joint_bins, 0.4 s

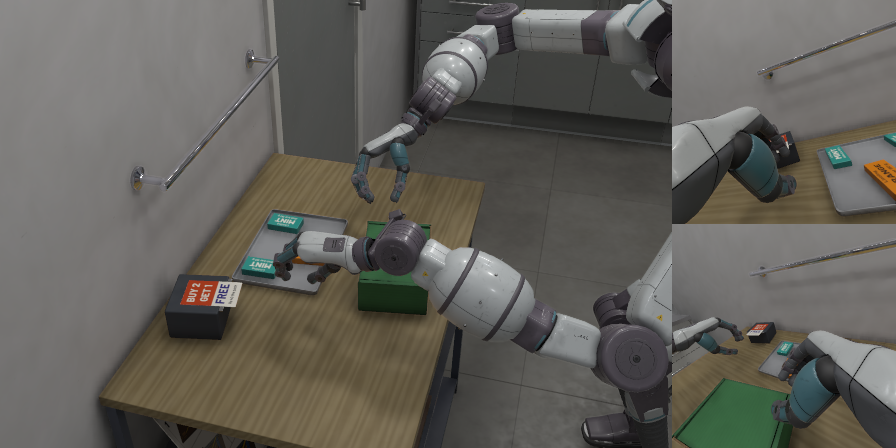R joints 99 51 -81 115 45 -44 96, 743 -24 151, 5 67 -75, 100 -7 0, 35, tips 22 29 153, 30 84 154, 6 85 154. L joints 65 34 -27 93 37 -46 27, 923 207 122, 41 -33 -85, -90 4 -44, 34, tips 21 -31 153, 30 -84 155, 6 -85 155. Torso joints 421. Base. Camera 862 1434 1128, -1 -81 -59, -100 3 -2

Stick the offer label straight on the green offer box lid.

128 128 128 128 128 128 128 67 128 131 128 128 127 128 128 127 128 133 105 128 95 66 164 122 69 128 128 128 129 128 128 128 128 128 128 128 128 128
